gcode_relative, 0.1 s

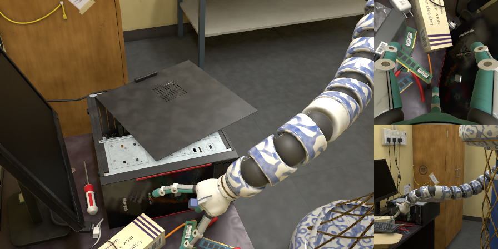R 473 622 89, 63 29 -72, 57 -80 18, 142, tips 0 -82 147, 71 41 146, -71 41 146. Camera 133 1188 938, 38 -66 -65, -87 -49 0

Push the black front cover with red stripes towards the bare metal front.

G91 G1 X4.8 Y-5.1 Z-0.4
